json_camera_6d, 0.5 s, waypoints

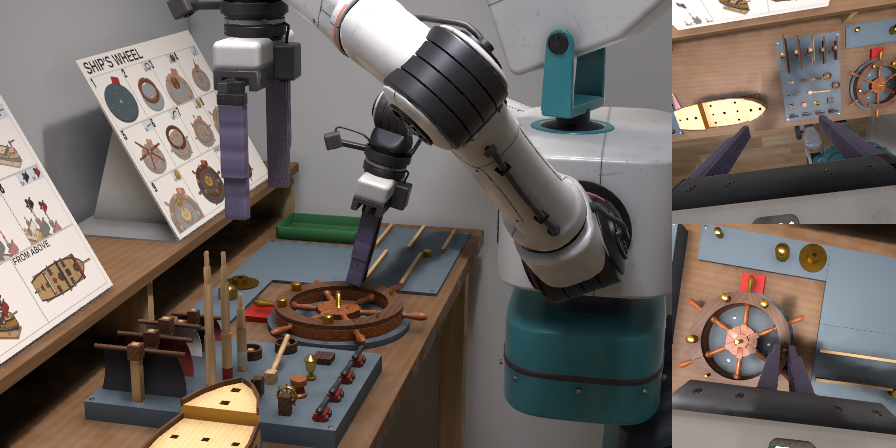R 32 76 1698, -22 92 33, 26 -27 93, 14. L -82 -35 1199, 1 96 28, 26 -27 93, 128. Base. Camera 584, -1 -96 -27
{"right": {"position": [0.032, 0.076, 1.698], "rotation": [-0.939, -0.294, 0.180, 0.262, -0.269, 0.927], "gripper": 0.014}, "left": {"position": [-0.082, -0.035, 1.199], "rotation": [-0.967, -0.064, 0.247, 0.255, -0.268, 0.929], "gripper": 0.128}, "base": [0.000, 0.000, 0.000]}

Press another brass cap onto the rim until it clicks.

{"right": {"position": [0.032, 0.078, 1.699], "rotation": [-0.937, -0.300, 0.179, 0.262, -0.263, 0.928], "gripper": 0.029}, "left": {"position": [-0.082, -0.035, 1.199], "rotation": [-0.967, -0.064, 0.247, 0.255, -0.268, 0.929], "gripper": 0.128}, "base": [0.000, 0.000, 0.000]}
